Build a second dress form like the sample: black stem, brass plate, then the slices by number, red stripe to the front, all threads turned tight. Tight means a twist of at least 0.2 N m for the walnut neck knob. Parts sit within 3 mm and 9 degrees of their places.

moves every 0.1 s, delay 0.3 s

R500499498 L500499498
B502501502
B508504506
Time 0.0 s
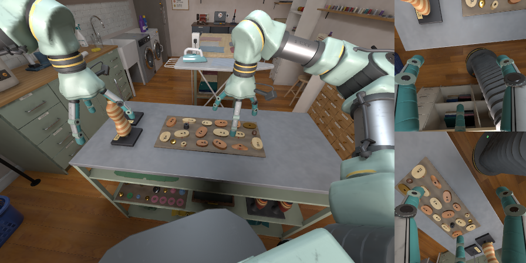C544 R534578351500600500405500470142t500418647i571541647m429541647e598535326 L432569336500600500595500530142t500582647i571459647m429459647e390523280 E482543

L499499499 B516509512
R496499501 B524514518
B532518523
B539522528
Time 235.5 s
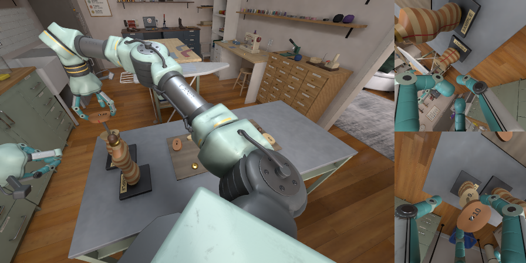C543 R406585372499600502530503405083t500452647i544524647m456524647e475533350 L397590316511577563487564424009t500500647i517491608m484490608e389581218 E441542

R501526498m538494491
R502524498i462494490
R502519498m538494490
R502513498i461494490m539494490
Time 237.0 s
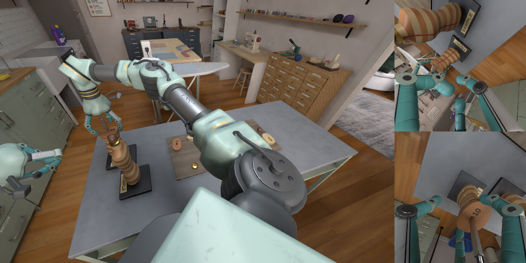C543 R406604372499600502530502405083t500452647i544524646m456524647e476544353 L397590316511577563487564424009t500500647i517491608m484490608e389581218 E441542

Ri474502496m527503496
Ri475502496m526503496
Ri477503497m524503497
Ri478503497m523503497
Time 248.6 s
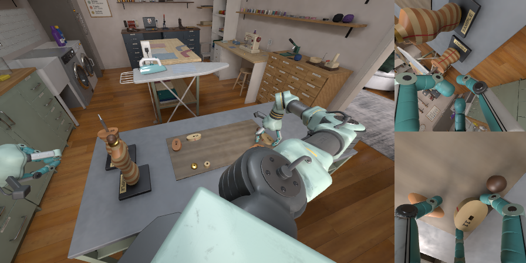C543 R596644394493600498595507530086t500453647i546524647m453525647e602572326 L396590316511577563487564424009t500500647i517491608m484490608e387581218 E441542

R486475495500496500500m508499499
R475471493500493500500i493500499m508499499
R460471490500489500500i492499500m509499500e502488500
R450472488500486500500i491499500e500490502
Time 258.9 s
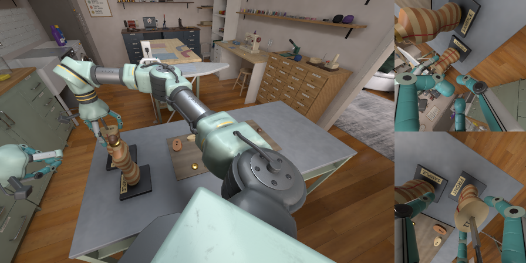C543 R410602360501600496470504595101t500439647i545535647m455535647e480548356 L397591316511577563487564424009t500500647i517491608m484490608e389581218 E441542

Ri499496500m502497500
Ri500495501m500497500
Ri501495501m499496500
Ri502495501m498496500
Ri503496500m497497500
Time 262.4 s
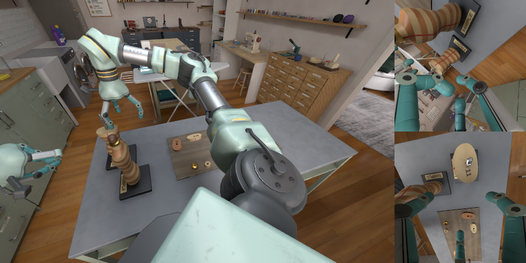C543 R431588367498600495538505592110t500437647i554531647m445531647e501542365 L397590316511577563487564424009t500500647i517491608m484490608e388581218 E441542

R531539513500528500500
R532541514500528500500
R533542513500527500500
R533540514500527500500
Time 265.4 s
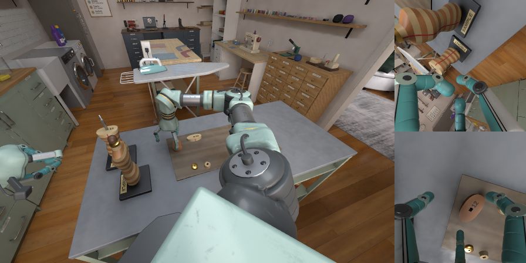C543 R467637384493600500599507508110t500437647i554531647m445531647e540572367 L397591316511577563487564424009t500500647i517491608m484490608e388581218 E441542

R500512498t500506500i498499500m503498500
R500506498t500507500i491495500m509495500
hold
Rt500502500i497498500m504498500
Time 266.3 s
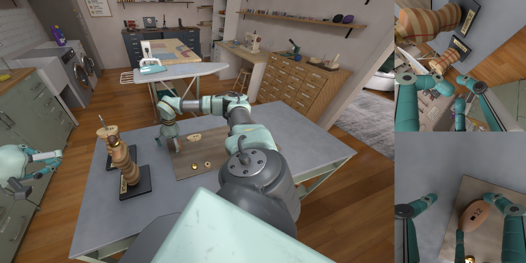C543 R467645384493600499599507509100t500443647i551529647m450528647e539575366 L397591316511577563487564424009t500500647i517491608m484490608e388581218 E441542

Rt500503500i493497500m507496500
Rm507496500
Rt500503500i493497500m507497500
Rt500502500
Ri494497500
hold
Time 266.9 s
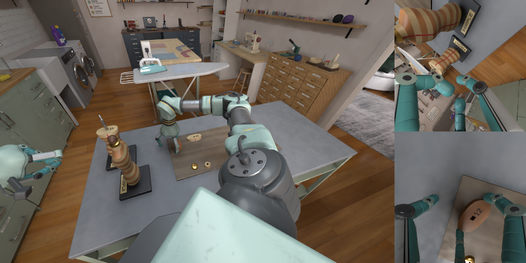C543 R467645384494600499599507509095t500447647i550528647m451527647e539575366 L397591316511577563487564424009t500500647i517491608m484490608e388581218 E441542

R500496498
R500494498
R500487499
R498480499500502500500
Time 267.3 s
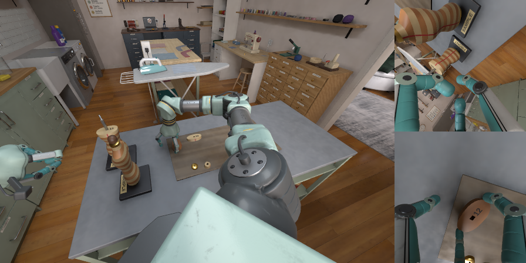C543 R467645384493600499599507509093t500449647i550527647m451526647e539575366 L397591316511577563487564424009t500500647i517491608m484490608e388581218 E441542

R494471498500506500500
R489464497500511500500
R482458497501517500500
R477455497501522500500
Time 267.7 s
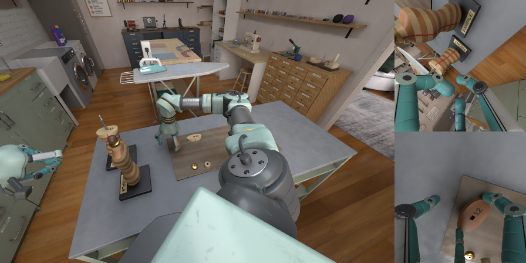C543 R467641384493600499599507508093t500449647i550527647m451526647e539574367 L397591316511577563487564424009t500500647i517491608m484490608e388581218 E441542

R473454497500526500500
R472454496500528500500
R472454496500529500500
R472454496500529500500
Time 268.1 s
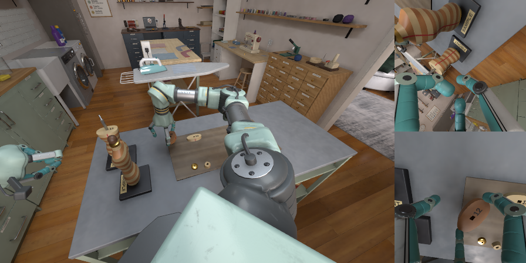C543 R460627383493600501599507487093t500449647i550526647m451526647e535570368 L397591316511577563487564424009t500500647i517491608m484490608e388581218 E441542

R473454496500529500500
R474454495500529500500
R475455494501529500500
R475455494501529500500
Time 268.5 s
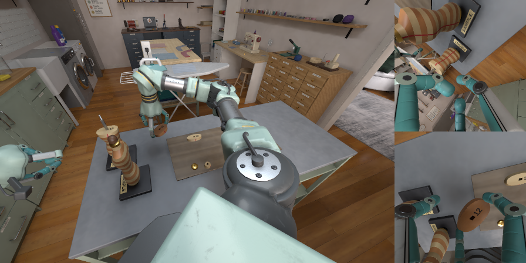C543 R449610383494600503586507450093t500449647i550526647m451526647e522564369 L397591316511577563487564424009t500500647i517491608m484490608e388581218 E441542

R475455494500528500500e465467494 Le500500502
R475454493500528500500e466461492
R475456493500527500500e467457489
R473458491500525500500e465460486
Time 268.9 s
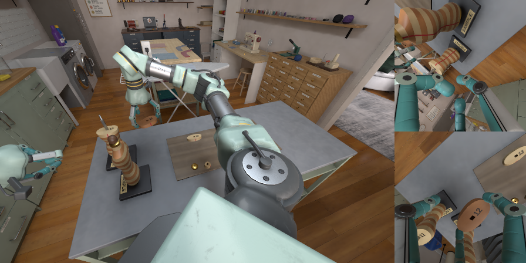C543 R442596381495600505567507426093t500449647i550526647m451526647e513558368 L397591316511577563487564424009t500500647i517491608m484490608e388581218 E441542

R469465490500520500500e461468483
R463472488500515500500e454477480
R457483485501509500500
R453490484
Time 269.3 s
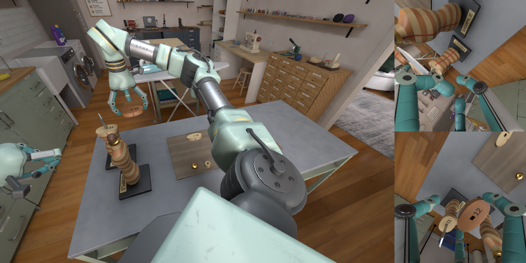C543 R432581380497600506540506409093t500449647i550526647m451526647e503543365 L397590316511577563487564424009t500500647i517491608m484490608e388580218 E441542

R454494484501501500500
R459495486
R469496488
R480497492
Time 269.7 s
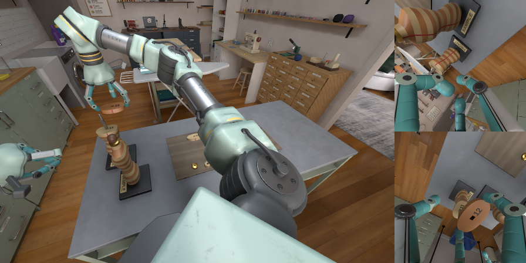C543 R415575375498600506530506405093t500449647i550526647m451526647e483536356 L397590316511577563487564424009t500500647i517491608m484490608e388580218 E441542

R491498495
hold
hold
hold
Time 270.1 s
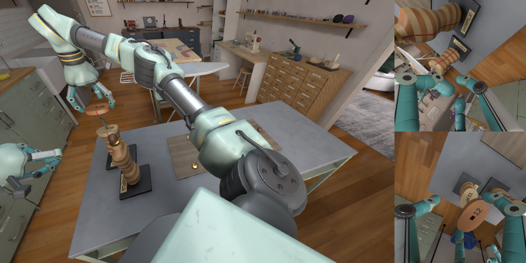C543 R406574372498600506530506405093t500449647i550526647m451526647e474534349 L397590316511577563487564424009t500500647i517491608m484490608e389580218 E441542

R501499498
hold
hold
hold
hold
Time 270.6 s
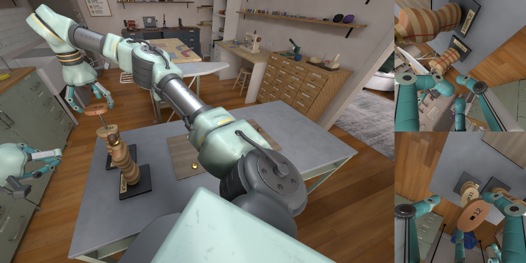C543 R406574372498600506530507405093t500449647i550526647m451526647e473534349 L397590316511577563487564424009t500500647i517491608m484490608e388580218 E441542

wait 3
R502498497
hold
hold
R502499498
hold
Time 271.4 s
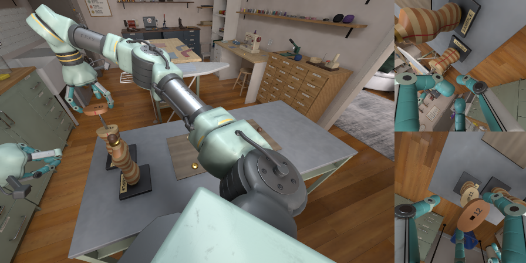C543 R406574372498600506530507405093t500449647i550526647m451526647e473534349 L397590316511577563487564424009t500500647i517491608m484490608e389580218 E441542

hold
R501501498499500500500
R500504499498500499500
R500509499497500499500
R500513499497500499500
R501517498
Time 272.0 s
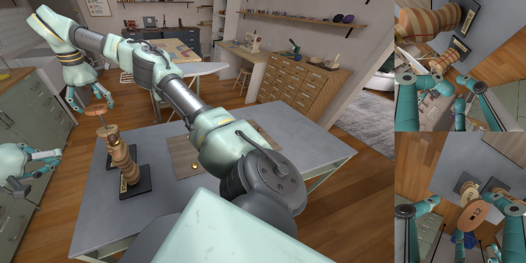C543 R406575372498600505530506405093t500449647i550526647m451526647e473534349 L397590316511577563487564424009t500500647i517491608m484490608e388580218 E441542

R501520498
R501523498
R501525498
R502526498
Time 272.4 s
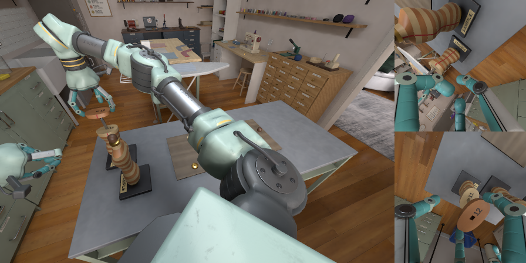C543 R406580372499600503530503405093t500449647i550526647m451526647e472537349 L397590316511577563487564424009t500500647i517491608m484490608e389580218 E441542

R502526498
R501525498
R501523498
R501516498
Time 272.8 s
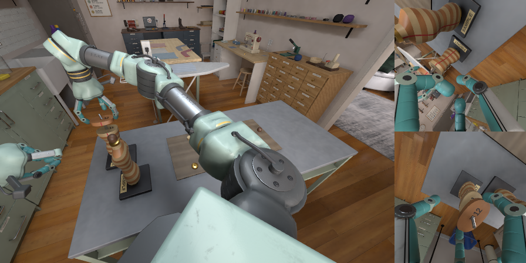C543 R406589372499600503530503405093t500449647i550526647m451526647e474543351 L397590316511577563487564424009t500500647i517491608m484490608e388580218 E441542

R502510498
hold
hold
hold
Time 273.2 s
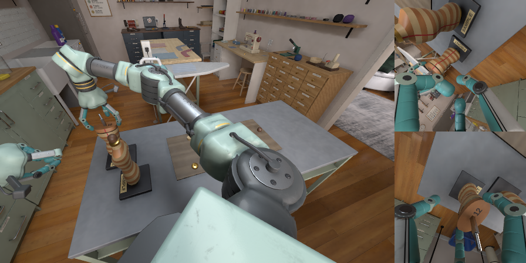C543 R406597372499600503530503405093t500449647i550526647m451526647e474548352 L397590316511577563487564424009t500500647i517491608m484490608e389580218 E441542

Ri494499500
Rt500497500i497501500m503500500
Rt500491500i502504500m497504500
Rt500487500i505506500m493506500
Ri506505500m493506500
hold
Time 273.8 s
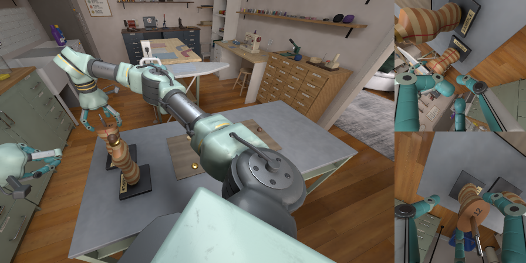C543 R406598372499600503530503405094t500448647i550527647m451526647e475549353 L397590316511577563487564424009t500500647i517491608m484490608e389580218 E441542

Ri502501500
hold
hold
hold
hold
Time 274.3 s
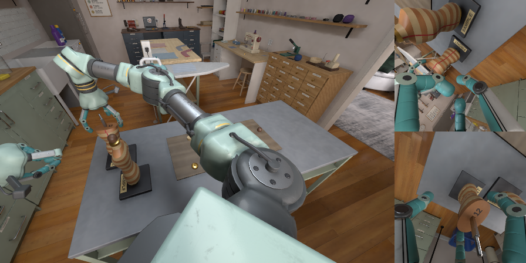C543 R406598372499600503530503405113t500436647i556532647m444532647e475549353 L397590316511577563487564424009t500500647i517491608m484490608e388580218 E441542

hold
R501498498
R501494498
R501489498
R501480498
R501471498
R501461497
R503458497
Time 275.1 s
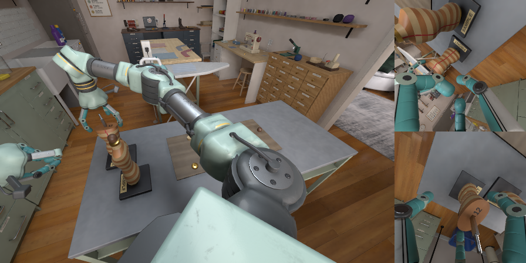C543 R406597372499600503530503405113t500436647i556532647m444532647e475548353 L397590316511577563487564424009t500500647i517491608m484490608e388580218 E441542

R507463495
R514474493t500501500i499500500m501499500
R525492490e523505516
R535508489501499500500
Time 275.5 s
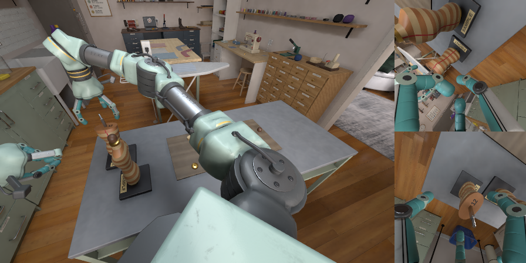C543 R406584372499600503530503405113t500436647i556532647m444532647e474538350 L397590316511577563487564424009t500500647i517491608m484490608e389580218 E441542

R544523493
R549531498
R552534507500500500500
R552534514
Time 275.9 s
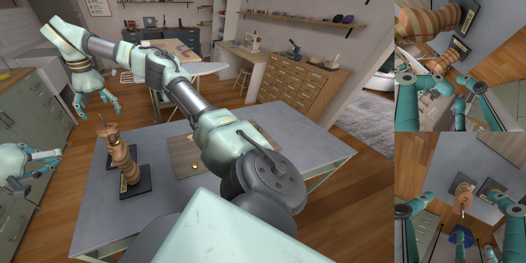C543 R413580370499600503531503405112t500437647i555532647m445532647e481539356 L397590316511577563487564424009t500500647i517491608m484490608e389580218 E441542

R552532520500500500500
R551531523
R551531525
R552532525501500500500
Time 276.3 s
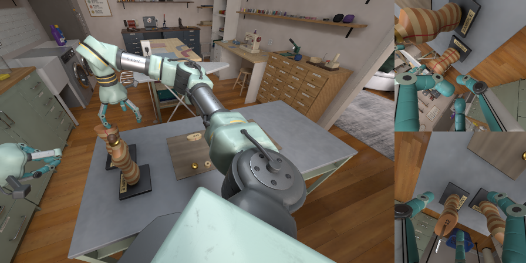C543 R430592371498600504531505405112t500437647i555532647m445532647e500549365 L397590316511577563487564424009t500500647i517491608m484490608e388580218 E441542

R552532525
R552531525
R551531526
R551531526501499500500
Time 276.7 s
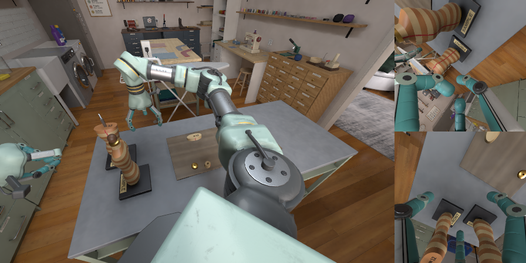C543 R450605381498600505531505405112t500437647i555532647m445532647e523558369 L397590316511577563487564424009t500500647i517491608m484490608e388580218 E441542

R551531526
R552531525
R552531526
R551531525501500500500
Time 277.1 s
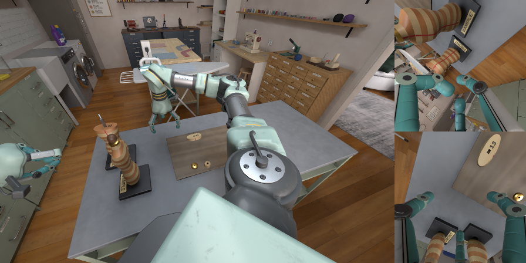C543 R467617391498600505532506405112t500437647i555532647m445532647e539562368 L397590316511577563487564424009t500500647i517491608m484490608e388580218 E441542

R547528523
R541525520
R530518514
R521512509
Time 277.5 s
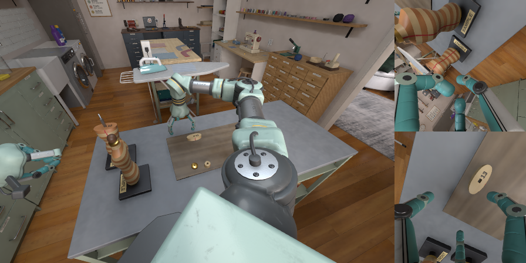C543 R483627399498600506532506405112t500437647i555532647m445532647e549563366 L397590316511577563487564424009t500500647i517491608m484490608e388580218 E441542

R511505504
hold
hold
hold
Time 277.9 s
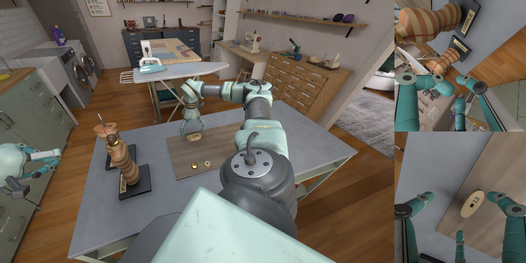C543 R495635405498600506532507406112t500437647i555532647m445532647e555563364 L397590316511577563487564424009t500500647i517491608m484490608e388580218 E441542

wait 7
R499498499
hold
hold
hold
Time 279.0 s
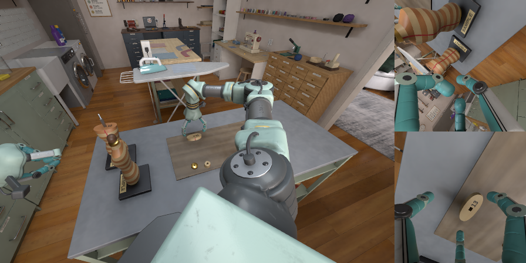C543 R496635406498600506532507405112t500437647i555532647m445532647e556563364 L397590316511577563487564424009t500500647i517491608m484490608e388580218 E441542

R500503499
R500508499
R500515499
R500519499
R500517500
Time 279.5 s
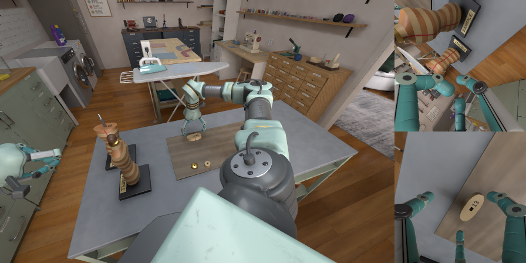C543 R495636406498600507532507406112t500437647i555532647m445532647e556563364 L397590316511577563487564424009t500500647i517491608m484490608e388580218 E441542

R500512499t500503500i497498500m503498500
R500505499t500510500i491494500m510495500
R500502498501500501500t500503500i496497500m504498500
hold
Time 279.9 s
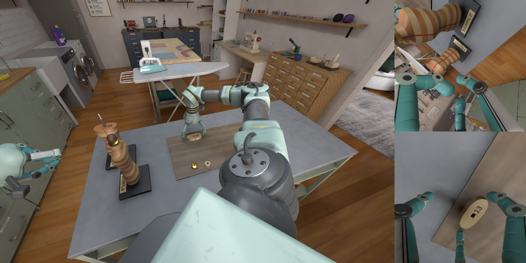C543 R495643406498600506532507405110t500437647i555532647m445531647e554566365 L397590316511577563487564424009t500500647i517491608m484490608e388580218 E441542

R501499498t500499500
Rt500501500
Rt500502500
Rt500504500
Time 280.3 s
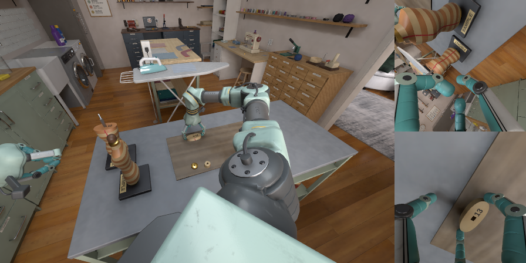C543 R495644406497600507532508406101t500441647i551529647m449529647e554566364 L397590316511577563487564424009t500500647i517491608m484490608e388580218 E441542

Rt500504500
hold
Rt500499500
Rt500501500i495497500m505497500
Rt500503500i492496500m508496500
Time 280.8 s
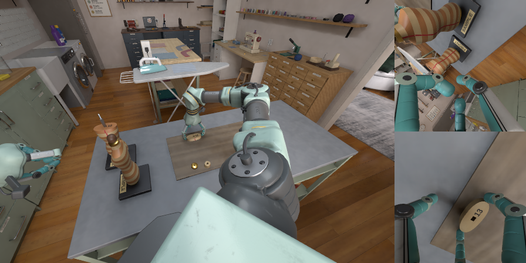C543 R495644406497600507532508406098t500446647i551529647m449529647e554566364 L397590316511577563487564424009t500500647i517491608m484490608e388580218 E441542

hold
Rt500503500i493497500m507497500
R500497499
R500494499
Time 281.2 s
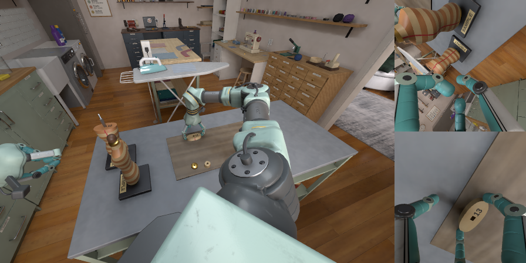C543 R495644406497600507532508406094t500447647i549527647m451527647e554566364 L397590316511577563487564424009t500500647i517491608m484490608e388580218 E441542

R499487498
R497480497t500498500i496501500m504500500
R491471494m505500500
R483463492i495501500
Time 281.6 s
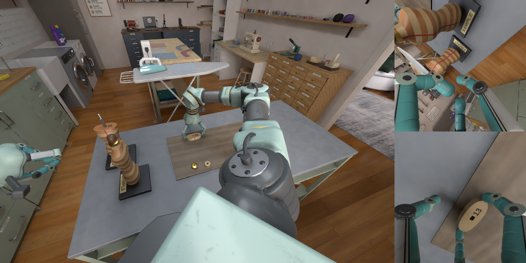C543 R495643407497600507532508406092t500449647i549526647m451526647e554565364 L397590316511577563487564424009t500500647i517491608m484490608e388580218 E441542

R472458487i494500500m506500500
R462455484i493500500m507500500
R455455481
R453454480500501500500i492499500m508500500
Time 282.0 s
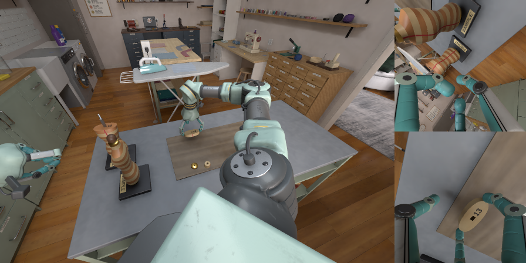C543 R491634405497600507532508406094t500447647i549527647m451527647e554564365 L397590316511577563487564424009t500500647i517491608m484490608e388580218 E441542

R452454479i491499500
R453454479m509499500
R453454480i490498499m509499499
R453455480m510498499
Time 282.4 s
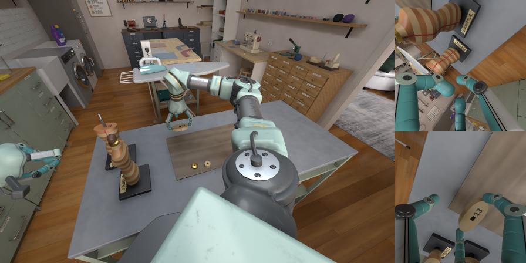C543 R476618399497600507531508405094t500447647i549527647m451527647e545562367 L397590316511577563487564424009t500500647i517491608m484490608e388580218 E441542

R452454480i489498499
R452454479500501500500m511498500
R452454479i488498500m512498500
R453455479
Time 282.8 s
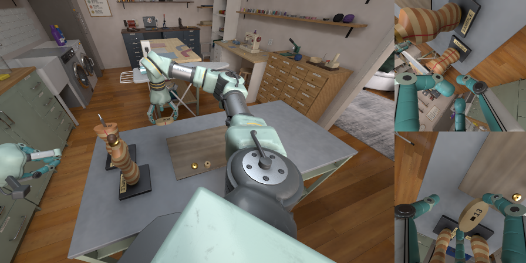C543 R459603393497600507531508405094t500447647i549527646m451527646e530558369 L397590316511577563487564424009t500500647i517491608m484490608e388580218 E441542

R453456479i487498500m513498500
R453459479i487497500m513497500e447465484
R452465479500500500500i486497500m514497500
R451473479
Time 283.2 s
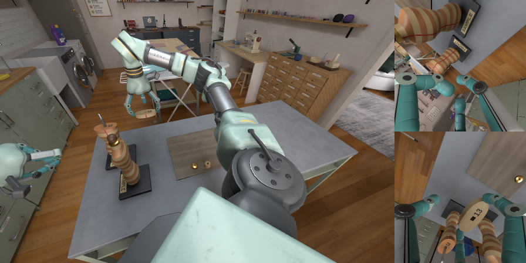C543 R441586385497600507530508405094t500447647i548527646m451527646e509546367 L397590316511577563487564424009t500500647i517491608m484490608e388580218 E441542

R450482479i485497499m515497499
R450490479
R454494480i484497499m516497499
R460496482
